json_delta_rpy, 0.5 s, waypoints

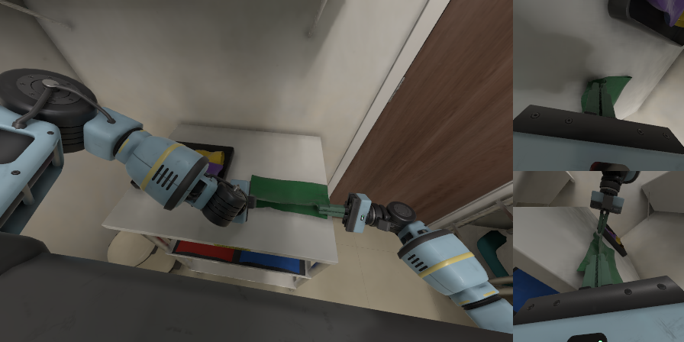R 460 -156 32, 1 100 -6, 50 5 86, 2. L 465 83 29, 57 -10 -81, 82 2 58, 2. Base. Head 8 50. Camera 178 11 516, 64 9 -76, 15 -99 0

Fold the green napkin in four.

{"right": {"position": {"x": -5.0, "y": 0.6, "z": 0.3}, "rotation": {"roll": -0.1, "pitch": 0.0, "yaw": 0.0}, "grip": 0.00}, "left": {"position": {"x": -4.6, "y": -0.4, "z": -0.8}, "rotation": {"roll": 0.0, "pitch": -0.1, "yaw": 0.0}, "grip": 0.01}, "base": {"forward": 0.0, "left": -0.1, "turn_left": 0.0}}
